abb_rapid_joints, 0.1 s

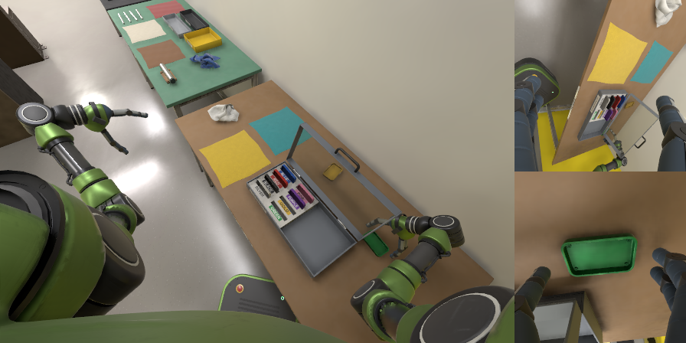R joints 44 8 83 41 -98 105, 411 -437 888, -17 17 -97, -77 -64 2, 117, tips 0 -68 146, 12 66 147, -12 66 147. L joints 55 34 84 75 -102 130, 525 552 1183, 31 -45 -84, 78 -39 49, 126, tips 0 75 145, 12 -74 147, -12 -74 147. Torso joints 758. Base. Camera 101 14 1749, 52 10 -85, 19 -98 0
T_ROB_R: MoveAbsJ [43.9,8.2,83.4,40.6,-97.9,105.3], vmax, fine, tool0;
T_ROB_R: g_MoveTo 116.5;
T_ROB_R: Set_thumb [0.0,-67.5,145.8];
T_ROB_R: Set_index [11.5,66.2,146.7];
T_ROB_R: Set_middle [-11.5,66.0,146.6];
T_ROB_L: MoveAbsJ [55.2,33.7,84.4,75.0,-102.3,129.9], vmax, fine, tool0;
T_ROB_L: g_MoveTo 126.1;
T_ROB_L: Set_thumb [0.0,75.2,145.4];
T_ROB_L: Set_index [11.5,-74.1,146.5];
T_ROB_L: Set_middle [-11.5,-74.1,146.5];
Set_torso [757.7];
Set_base [0.0,0.0,0.0];

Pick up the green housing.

T_ROB_R: MoveAbsJ [43.9,8.2,82.8,40.5,-97.4,104.7], vmax, fine, tool0;
T_ROB_R: g_MoveTo 116.3;
T_ROB_R: Set_thumb [0.0,-67.5,145.9];
T_ROB_R: Set_index [11.5,66.1,146.8];
T_ROB_R: Set_middle [-11.5,65.5,146.7];
Set_base [0.0,-0.1,0.0];
